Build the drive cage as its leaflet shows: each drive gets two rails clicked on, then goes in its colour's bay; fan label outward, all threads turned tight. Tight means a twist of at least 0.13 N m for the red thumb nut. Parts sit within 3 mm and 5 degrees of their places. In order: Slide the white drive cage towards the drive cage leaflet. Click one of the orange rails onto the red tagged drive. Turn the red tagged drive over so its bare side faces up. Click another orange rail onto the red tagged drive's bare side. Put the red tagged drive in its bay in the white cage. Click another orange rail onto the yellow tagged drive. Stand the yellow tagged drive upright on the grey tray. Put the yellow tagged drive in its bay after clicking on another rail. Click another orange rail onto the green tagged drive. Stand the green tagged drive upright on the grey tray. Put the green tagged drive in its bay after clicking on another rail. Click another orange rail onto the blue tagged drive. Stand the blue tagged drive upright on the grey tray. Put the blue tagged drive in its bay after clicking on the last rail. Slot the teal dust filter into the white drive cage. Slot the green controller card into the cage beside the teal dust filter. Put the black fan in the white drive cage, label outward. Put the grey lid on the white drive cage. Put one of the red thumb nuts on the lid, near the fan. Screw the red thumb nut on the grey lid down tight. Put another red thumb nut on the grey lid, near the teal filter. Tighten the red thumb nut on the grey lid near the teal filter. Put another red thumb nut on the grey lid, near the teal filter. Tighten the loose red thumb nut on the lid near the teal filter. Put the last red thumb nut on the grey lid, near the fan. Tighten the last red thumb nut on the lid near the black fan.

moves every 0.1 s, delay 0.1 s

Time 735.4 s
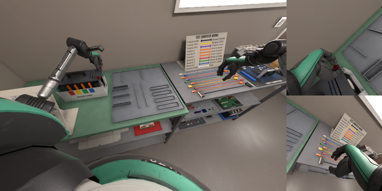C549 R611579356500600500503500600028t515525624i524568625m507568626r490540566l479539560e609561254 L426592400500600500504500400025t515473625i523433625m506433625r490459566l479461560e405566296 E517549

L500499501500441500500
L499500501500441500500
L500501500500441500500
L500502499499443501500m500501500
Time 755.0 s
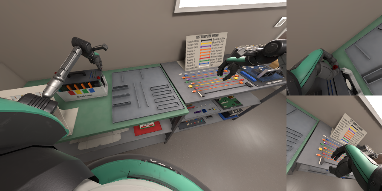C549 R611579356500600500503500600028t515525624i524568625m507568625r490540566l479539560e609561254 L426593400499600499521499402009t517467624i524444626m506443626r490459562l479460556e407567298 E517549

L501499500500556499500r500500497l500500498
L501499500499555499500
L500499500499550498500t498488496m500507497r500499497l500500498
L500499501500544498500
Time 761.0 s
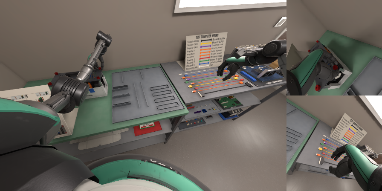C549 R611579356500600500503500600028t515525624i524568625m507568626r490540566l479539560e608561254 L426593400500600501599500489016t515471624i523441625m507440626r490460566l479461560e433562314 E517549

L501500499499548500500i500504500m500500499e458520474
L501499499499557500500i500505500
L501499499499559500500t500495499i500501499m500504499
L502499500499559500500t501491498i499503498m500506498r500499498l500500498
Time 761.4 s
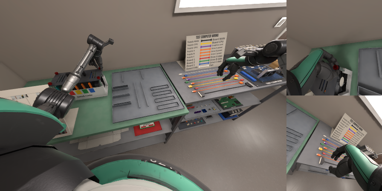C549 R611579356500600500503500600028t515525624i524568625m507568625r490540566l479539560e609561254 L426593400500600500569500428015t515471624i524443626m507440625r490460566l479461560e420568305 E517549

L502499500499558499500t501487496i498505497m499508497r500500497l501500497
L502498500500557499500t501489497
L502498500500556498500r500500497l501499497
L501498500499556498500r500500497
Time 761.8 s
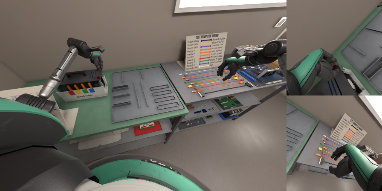C549 R611579356500600500503500600028t515525624i524568625m507568625r490540566l479539560e609561254 L426593400498600499489499401010t515468623i523444625m506442625r490460563l479461557e406566297 E517549

L501499500500555499500l500500498
L501499500501549499500r500500497l500500498
L501499500500544499500
L501499501500538499500t499489497m500505498r500499497l500499498
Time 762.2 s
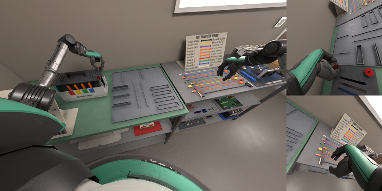C549 R611579356500600500503500600028t515525624i524568625m507568625r490540566l479539560e609561254 L426593400500600500423500437010t516469624i523444625m506444624r491460560l479460554e408560304 E517549

L501499500500524500500
hold
Lt497488497i500504499m500504499r499499498l500499498
hold
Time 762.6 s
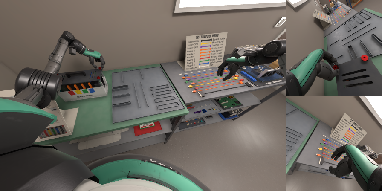C549 R611579356500600500503500600028t515525624i524568625m507568625r490540566l479539560e609561254 L427593400500600500408500462010t517469624i523444625m506444624r491459558l479459552e415551312 E517549

Lt498491497i500503499m500503498r500499499l500500499
L501499501500499500500t500497499i499501500m500501499r500500501l500500501
L501500501500498500500t501501500i499499500m500500499r501501501
Lt501501500i499498500m500499500l500500501
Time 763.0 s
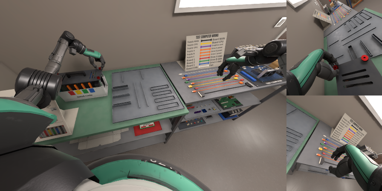C549 R611579356500600500503500600028t515525624i524568625m507568626r490540566l479539560e609561254 L427593400500600500408500462011t515470624i524444625m506444625r490458556l478459551e415551312 E517549

L500499500499497501500t501501500i500497500m500498500
L500499500499483501500t500501500i500497500m500497500
L500499500500468500500t500503499i500496500m500496500
L500498499501459500500t500503499
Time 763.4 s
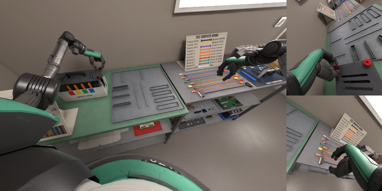C549 R611579356500600500503500600028t515525624i524568625m507568625r490540566l479539560e609561254 L427593400499600499413499451016t516473624i523441625m506442625r491459557l478459552e413554309 E517549

L499498499501452500500
L500499499501447500500t500500501i500496500m500495500r500501502l501501502
L501499500501445499500t499498501r499499504l501501504
L501499501501444499500i501496501m500496501r499500505l500501504
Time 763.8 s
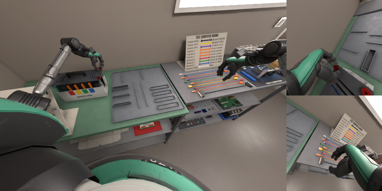C548 R611579356500600500503500600028t515525624i524568625m507568625r490540566l479539560e609561254 L426592400500600499475499403023t516475624i523437625m506437625r491460558l478460553e404563298 E517549

L500500501500443500500t499498500r499501504
L500500501500442500500t499496500i501501501m501502501r500501505l500501504
L500500500500441501500t500494500i500506500m501505500r500500504
L500500500500441501500i500507500m500506500
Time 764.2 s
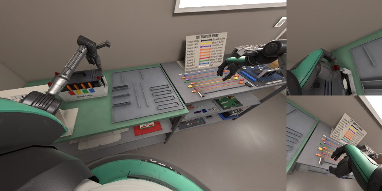C549 R611579356500600500503500600028t515525624i524568625m507568625r490540566l479539560e609561254 L426592400501600500557499418022t515472625i524435626m506435626r490460564l478461558e410567300 E517549

L500501500500441501500t500495500i500507500m500506500
L500501499499445501500t500500499i500507500m500506500
L501500499499466501500i500507500m500506500
L501500499499492501500i500507499m500501499
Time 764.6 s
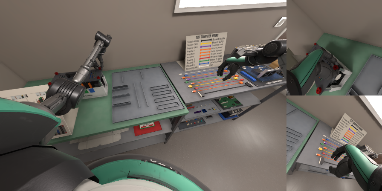C549 R611579356500600500503500600028t515525624i524568625m507568625r490540566l479539560e609561254 L426593400500600501599500485013t514470625i524443626m507441627r490460566l478461559e430563313 E517549

L501500499499522500500t501493499i499503499m499504498r500500499
L502500499498546500500t501487498i498503498m499506497r500500497l501499498
L502500499498556500500t501484496i498504497m500508496e453515470
L501499499499559500500i498507497r500500497l501500497
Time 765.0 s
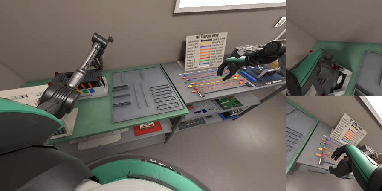C549 R611579356500600500503500600028t515525624i524568625m507568625r490540566l479539560e609561254 L426593400500600500585500447010t516467624i524444626m506442626r490460564l479460558e425566309 E517549

L501499499499559500500t499487496r500500497l500500498
L501499500499559499500t498488496l500500498
L501499500500558499500r500500497l500500498
L501499500500556499500
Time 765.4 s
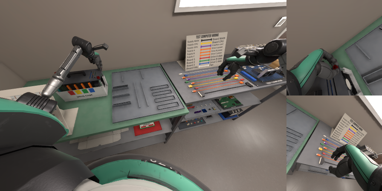C549 R611579356500600500503500600028t515525624i524568625m507568625r490540566l479539560e609561254 L426593400499600499512499401009t516467624i524445626m507442625r490460561l479460556e407566298 E517549

L501499500499556499500r500499497l500499498
L501499500499555499500t499489497i499505498m499506497r500500498l500500498
L501499501500550498500t500495499i500502499m500503499r500500499l501500500
L500500501500544498500t500499500i500499500m500499500r500501502l500501501
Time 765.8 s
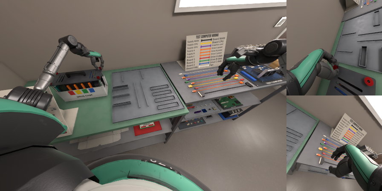C549 R611579356500600500503500600028t515525624i524568625m507568625r490540566l479539560e609561254 L426593400499600499435498424010t515468624i524445625m506442625r490460558l479460553e405561300 E517549

L500500501500539499500t500500499i500498500m500498500r500500502
L501499500500525500500t499501499i499498500m500497500l500500501
L501499500500507500500t499502499i500498500m500497500
L500499501500486501500t498503500i500495500m500494500
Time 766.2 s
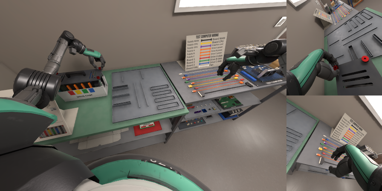C549 R611579356500600500503500600028t515525624i524568625m507568625r490540566l479539560e609561254 L427592400500600500408500460014t517471624i524443626m506441625r490460560l478461554e414551312 E517549

L499498500500469501500t498504500i500491500m500494500r500500502l500500502
L499497499500459500500t498504500
L501498499501452499500t500501500e481522471
L501499500501448500500t500498500r500500502l500500502e492522477
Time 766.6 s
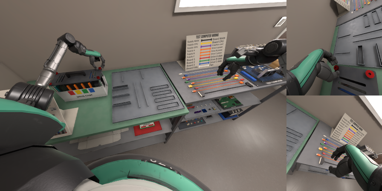C549 R611579356500600500503500600028t515525624i524568625m507568625r490540566l479539560e609561254 L426592400499600499437499422027t515476624i524435626m507434625r490460562l478460556e407559303 E517549

L500499500501445500500
L500500500501444500500r500500502
L500500501501443500500r500500502l500500502
L500501501500442500500t500498500i500503500m500502500r500500502l501501502
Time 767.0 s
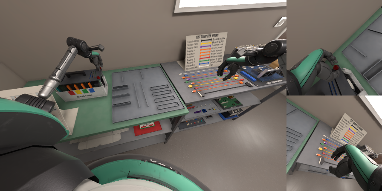C549 R611579356500600500503500600028t515525624i524568625m507568625r490540566l479539560e609561254 L426592400500600500515500401025t515473624i524434626m507434625r490460564l478460558e405566297 E517549

L500500500500441500500t500495500i500506500m500505500
L500500500500441501500
L500500500500441501500t500495500i500506500m500505500
L500501500499443501500t500498500i500506500m500505500
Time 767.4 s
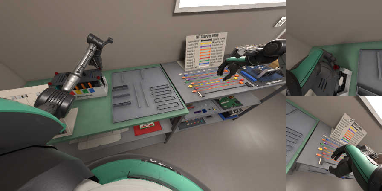C549 R611579356500600500503500600028t515525624i524568625m507568625r490540566l479539560e609561254 L426592400501600501586499449016t515470624i524439626m507438625r491460566l479461560e420568306 E517549

L501501499499463501500t500501500i500506500m500505500
L501500499499490501500i500506500m500505500
L501500499499520501500t501497499i500502499m500502499
L501500499499544500500t501491498i499504498m499504498r500500499l500499499
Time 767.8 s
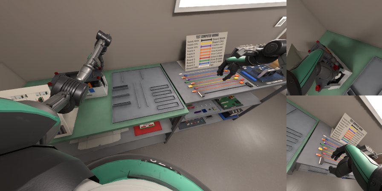C549 R611579356500600500503500600028t515525624i524568625m507568625r490540566l479539560e609561254 L426593400500600501599500484013t514470625i524445626m507441626r491460566l479461560e433562314 E517549

L502499499499556500500t501486497i498505497m499505497r500500497l500500497e454517470
L502499499499559500500t500486496i498507497m499506497l501500497
L501499500499559500500i498508497r500500497l501500497
L501498500499559500500m500507497r500500497l501499497
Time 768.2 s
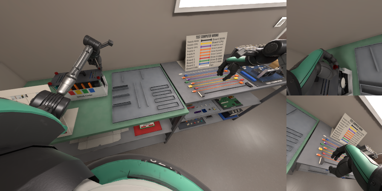C549 R611579356500600500503500600028t515525624i524568625m507568625r490540566l479539560e609561254 L426593400500600499555500417009t516467624i524444625m506441625r491460563l479461557e416569303 E517549

L501498500500558499500
L501498500500556499500r499500497l500500498
L500498500500555499500r499500497l500500498
L500499501499555499500
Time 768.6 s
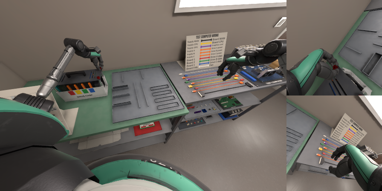C549 R611579356500600500503500600028t515525624i524568625m507568625r490540566l479539560e609561254 L426593400499600499483499401009t515467624i524445625m506442625r491460560l479460555e405566297 E517549

L500499501500551499500t499487496i499506498r500499498l500499498
L501499501500545499500
L501500501499540499500m500504498
L501499501500527499500t498486496r500499499l500499499
